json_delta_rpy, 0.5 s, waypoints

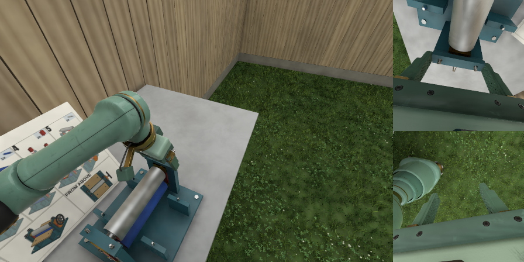R 321 -423 303, 1 1 -100, 39 -92 0, 76. L 476 64 165, 27 -16 -95, 52 85 1, 94. Base. Head -6 43. Camera 155 -8 564, 73 -7 -68, -10 -100 0

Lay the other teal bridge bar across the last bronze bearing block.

{"right": {"position": {"x": -0.4, "y": 0.2, "z": 0.2}}, "left": {"position": {"x": -0.4, "y": 0.3, "z": -3.5}, "rotation": {"roll": 0.0, "pitch": 0.1, "yaw": 0.1}, "grip": 1.00}, "base": {"forward": -0.1, "left": 0.1, "turn_left": 0.0}}
